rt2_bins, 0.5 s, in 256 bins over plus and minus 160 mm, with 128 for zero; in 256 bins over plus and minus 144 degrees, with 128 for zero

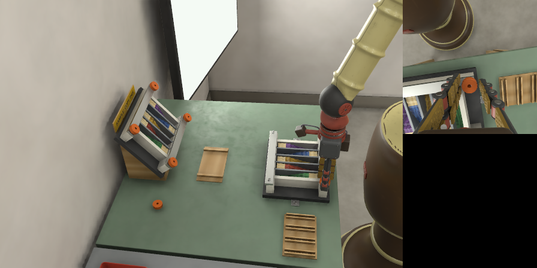R 343 182 83, 0 1 -100, 10 100 1, 37. Base. Camera 451 1081 1022, 20 -73 -65, -98 -19 -8

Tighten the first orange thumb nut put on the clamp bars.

0 128 127 128 128 128 145 209 128 128 128
